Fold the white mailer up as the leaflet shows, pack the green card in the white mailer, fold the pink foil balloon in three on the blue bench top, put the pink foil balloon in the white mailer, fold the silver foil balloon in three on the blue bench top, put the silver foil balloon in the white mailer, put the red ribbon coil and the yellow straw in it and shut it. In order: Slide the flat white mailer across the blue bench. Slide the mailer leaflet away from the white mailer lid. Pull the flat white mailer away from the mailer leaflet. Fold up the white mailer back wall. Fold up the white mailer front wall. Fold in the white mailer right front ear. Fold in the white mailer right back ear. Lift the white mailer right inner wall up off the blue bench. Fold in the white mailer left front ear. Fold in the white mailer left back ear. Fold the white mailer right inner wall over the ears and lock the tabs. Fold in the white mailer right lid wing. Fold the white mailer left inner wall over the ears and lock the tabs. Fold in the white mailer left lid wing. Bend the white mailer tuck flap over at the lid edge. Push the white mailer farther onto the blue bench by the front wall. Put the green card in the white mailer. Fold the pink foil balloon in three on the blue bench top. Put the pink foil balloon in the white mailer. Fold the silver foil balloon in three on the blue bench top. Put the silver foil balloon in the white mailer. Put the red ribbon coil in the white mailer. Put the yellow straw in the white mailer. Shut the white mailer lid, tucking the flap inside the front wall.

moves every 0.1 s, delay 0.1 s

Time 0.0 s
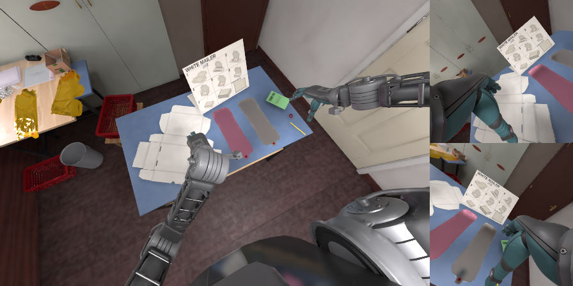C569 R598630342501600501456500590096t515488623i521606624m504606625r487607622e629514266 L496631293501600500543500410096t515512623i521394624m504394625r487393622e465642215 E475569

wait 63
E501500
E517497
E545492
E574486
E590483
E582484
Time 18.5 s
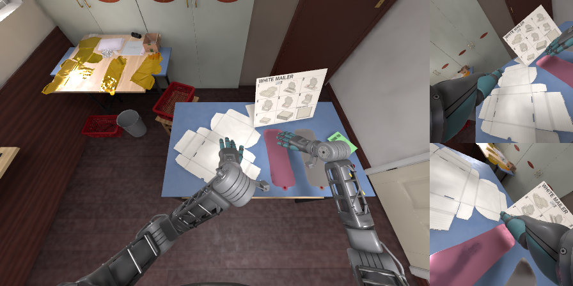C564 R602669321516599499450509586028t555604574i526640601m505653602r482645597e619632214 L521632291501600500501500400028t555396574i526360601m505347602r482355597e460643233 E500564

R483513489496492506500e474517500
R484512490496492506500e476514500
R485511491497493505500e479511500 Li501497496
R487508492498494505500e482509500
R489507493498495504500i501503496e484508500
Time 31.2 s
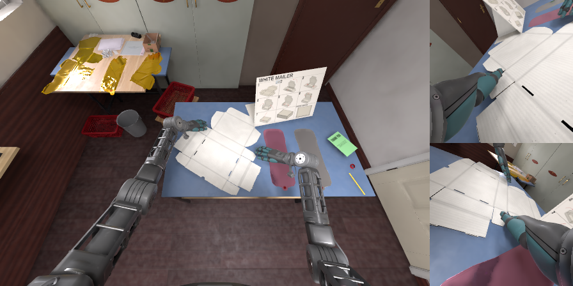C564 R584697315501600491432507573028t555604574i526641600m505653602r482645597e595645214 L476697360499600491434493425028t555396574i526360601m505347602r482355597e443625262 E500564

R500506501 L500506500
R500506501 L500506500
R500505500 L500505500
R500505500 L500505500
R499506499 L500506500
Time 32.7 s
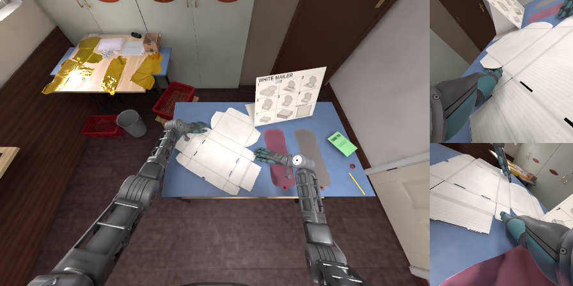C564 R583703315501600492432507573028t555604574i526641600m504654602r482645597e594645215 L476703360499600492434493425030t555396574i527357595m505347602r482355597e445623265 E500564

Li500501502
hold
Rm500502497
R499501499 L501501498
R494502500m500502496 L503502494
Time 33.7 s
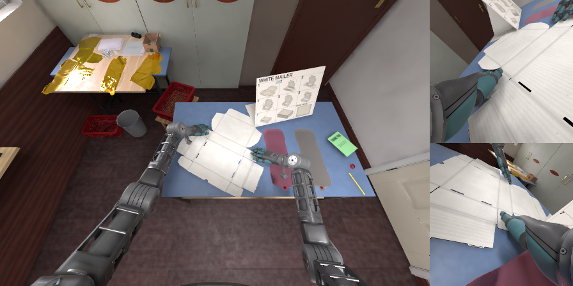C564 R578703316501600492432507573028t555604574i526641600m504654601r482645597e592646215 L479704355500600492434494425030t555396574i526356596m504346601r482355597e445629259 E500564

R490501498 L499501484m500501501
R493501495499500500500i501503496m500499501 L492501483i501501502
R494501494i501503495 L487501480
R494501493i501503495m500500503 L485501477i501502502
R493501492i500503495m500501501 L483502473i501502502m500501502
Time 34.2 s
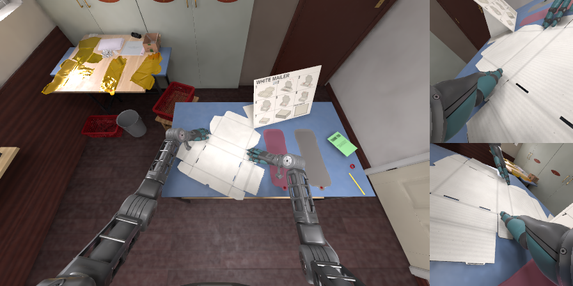C564 R573704315501600491432507573029t555604574i527642599m504654599r482645597e590647214 L478703347500600492434494425031t555396574i527355595m504346601r482355597e441636249 E500564

R492501491i500503495m500499502 L481502470i501502502
R490501491i500501497m500498502 L480501468i501501501
R489501490i500500499m500498503 L480501467499500501500i500500499
R489502490 L480501465m500502502
R489502490i500502498m500498503 L481501464
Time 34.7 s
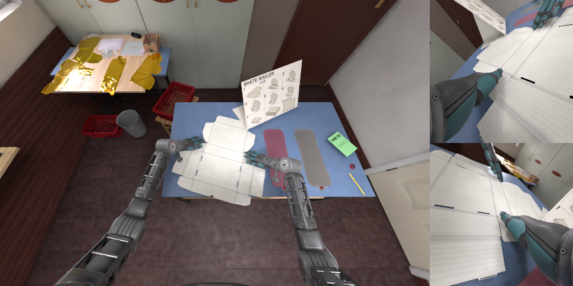C564 R568704310500600491433507573029t555604574i526642600m504654601r482645597e588647209 L469703332500600492434494425029t555396574i528358599m504346602r482355597e431644232 E500564

R488502489 L481502465i500499498
R487501489i501503496 L482502466i500499497m500500499
R487501489i501503496 L483501466i500499497
R488502490 L484501468i500498496
R488502491i500502498 L485501471i500497495
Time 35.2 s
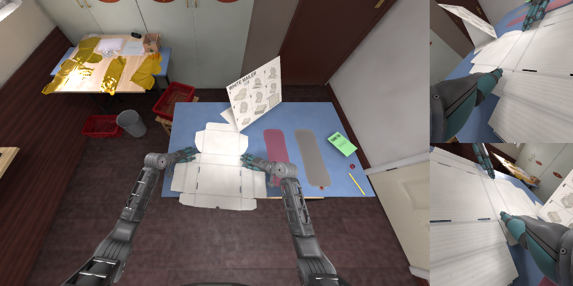C564 R562704305500600492433506574029t555604574i527643598m503654601r482645597e586648204 L460703313500600492434494425029t555396574i527358599m504347602r482355597e422646214 E500564

R489501492i500502498m502498502 L488501474i500496493m500501502
R491501493i500502497 L490501478i501496493
R493502494i500501498m503497503 L492501482i501496492m500501502
R496502496 L496501490i502496492m500501501
R498501498m503497504 Li502497492
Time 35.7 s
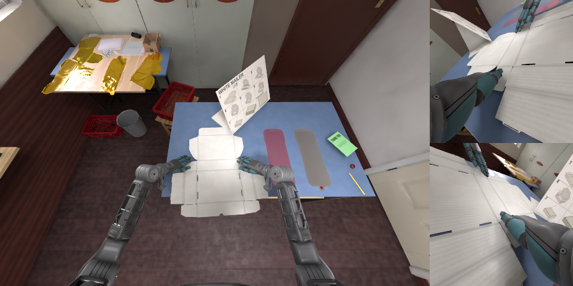C564 R557704302500600492433506574030t555604574i527644597m503654601r482645597e584648201 L454703301500600492435494425032t555396574i526354594m504346601r482355597e417645201 E500564

Ri500501498 Li501500500m500501501
Rm503496504 Li499502505m500502502
Rm503497504 Li499504507
Li499503505
Rm503496504
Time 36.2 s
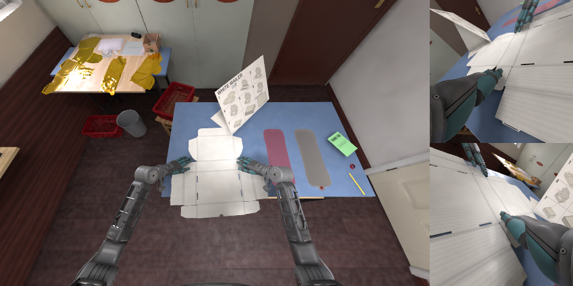C564 R557704301500600492433506574029t555604574i526642599m504654601r482645597e584648201 L454704300500600492434493425032t555396574i527353592m504346601r482355597e416645201 E500564

Rm503497504 Li500501502m500502502
Rm502497503 Li500502503m500502503
hold
Rm502498502
Rm502497503
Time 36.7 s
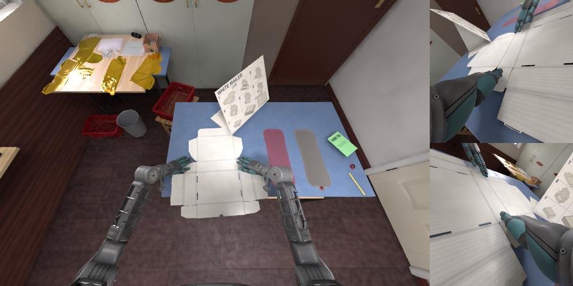C564 R557704301500600492433506574029t555604574i526642599m504654601r482645597e584648201 L454704300500600492434494425031t555396574i527356596m504346601r482355597e416645201 E500564

Ri500502497m502496503 Lm500501502
R503501501m502496504 L502501498499501501500m500502502
R506501503i501502496 L506501495
R510501505i501503496m501495505 L510501494
R511501505i500503495m498496505 L511501493
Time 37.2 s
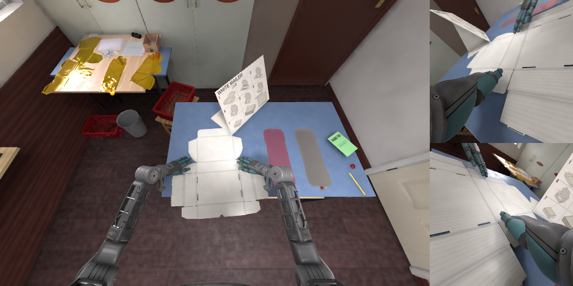C564 R557704302500600492432506573028t555604574i527641600m507653602r482645597e585648201 L455703299499600492434493425030t555396574i527356597m504346602r482355597e417645200 E500564

R510501505i500501498m498496504 L508501499
R507501505i500500499m497496504 L506501507m501503503
R507501505m496497504 L505501515
R508502506i500503497 L506502519
R509502506m495498503 L507502521
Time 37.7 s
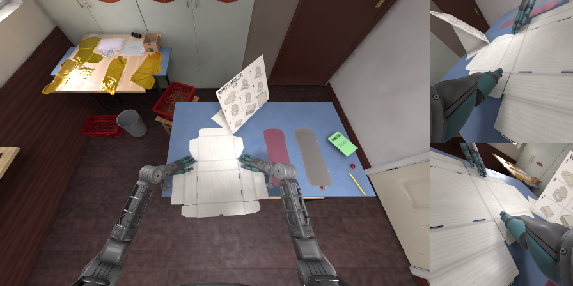C564 R561703305500600492432506573027t555604574i527640601m507652603r482645597e586648204 L459703301499600492434493425030t555396574i527356597m505347602r482355597e419645202 E500564

R508501507i499503495m496497503 L507502522
R509501507i500503495m496497503 L508502524
R509501508i500503497m496497503 L509502526
R510501508 L510502527m498502503
R509501508 L510502527
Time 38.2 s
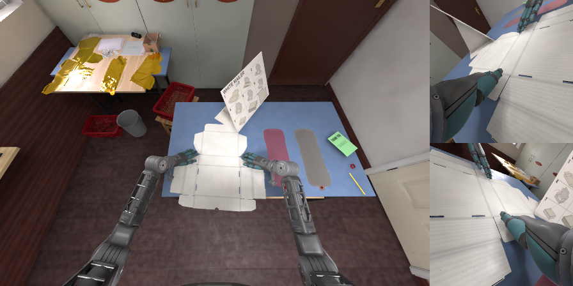C564 R565704308500600492432506573029t555604574i526643598m505653602r482645597e588647207 L462704313500600492434494425030t555396574i527356597m506347602r482355597e423646214 E500564

R509501508i500500499 L510502528
R508502507499500499500i500499501 L510502528
R508501508m498497502 L511502527m498503503
R508501508 L511502526
R507501507m498498502 L511502525
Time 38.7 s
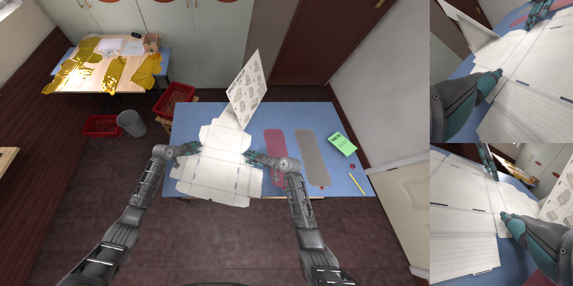C564 R568704312500600492432506573029t555604574i527644596m504653602r482645597e589647211 L468704327500600492434494425030t555396574i527356597m504346601r482355597e429644229 E500564

R506501506 L510502524m499504504
R506501506m498499502 L510502521
R505501506m499498503 L509502519
R504501505m499497503 L508502517m499504505
R504501504m499497503 L507502514498500501500
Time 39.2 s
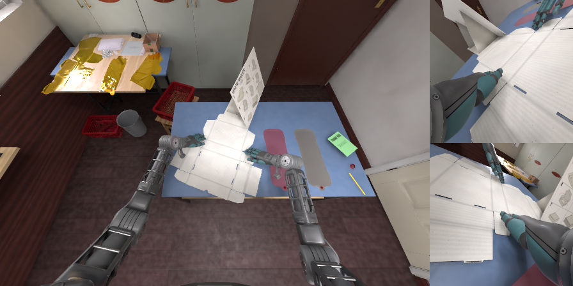C564 R571704315500600492432506573030t555604574i526644597m504653602r482645597e590646215 L473704339500600492434494425030t555396574i527356597m504346601r482355597e434640241 E500564

L504502509
Lm500504504
L501503500
hold
Rm499497504
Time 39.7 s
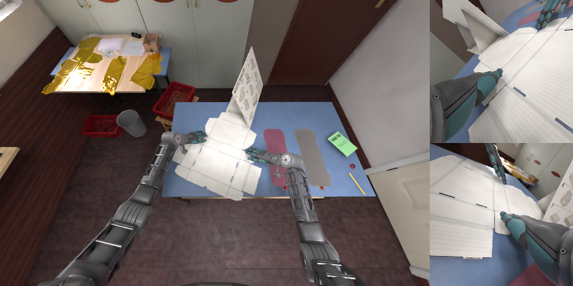C564 R571704316500600492432506573029t555604574i527644597m504653602r482645597e590646216 L475704344500600492434494425030t555396574i527356597m504347602r482355597e437638245 E500564

R502501500 L500502499m499503504
R502500500 L499500498
R502500500499501499500m499497503 L499500498499500501500m500503504
R502500500 L499500499m500503503
R501501498 L498500498499499500500
R500501496500500499500 L498500496m501502503
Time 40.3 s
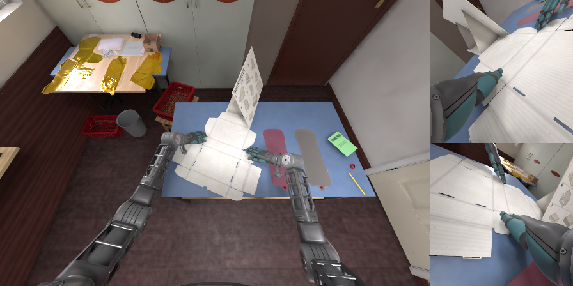C564 R572703316501600492432506573029t555604574i526644597m504653602r482645597e590646216 L474703343500600492434494425029t555396574i527356597m504348603r482355597e436639245 E500564

R498501494 L497502493
R497501492 L496502491m501501501
R496501491m500498502 L496501491m500505505
R496502490m501499502 L496501491m500502502
R496502490 L496502490m500501500
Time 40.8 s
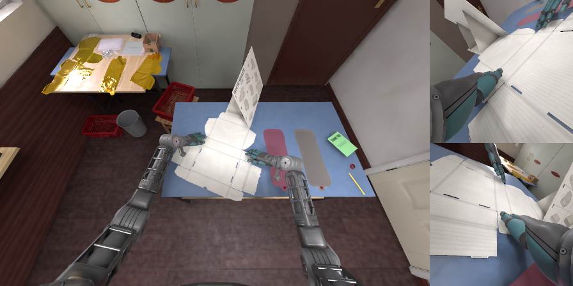C564 R571703313501600492432506573029t555604574i527644597m502653602r482645597e590647212 L473703340500600493434495425029t555396574i527356597m504349605r482355597e435640241 E500564

R496501490m502498502 L496503489m501499498
R496501492m502499501 L496502490m501499498
R497502493m503499501 L497502492m501499497
Rm502498502 L498502495m501499497
Rm503497503 Lm501499497
